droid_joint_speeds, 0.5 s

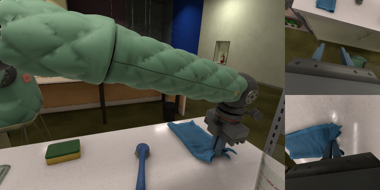R joints -53 120 34 77 120 -72 4, 816 -668 31, 1 13 -99, -1 -99 -13, 5. L joints 93 20 -85 97 -77 61 -16, 745 -213 133, -2 -59 -81, -100 3 0, 51. Torso joints 587. Camera 467 -975 360, 30 89 -34, 95 -32 1

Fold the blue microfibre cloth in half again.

[0.04, 0.02, -0.01, 0.01, -0.03, -0.04, 0.03, 0.94, 0.00, 0.00, 0.00, 0.00, 0.00, 0.00, 0.00, 0.54, 0.000]
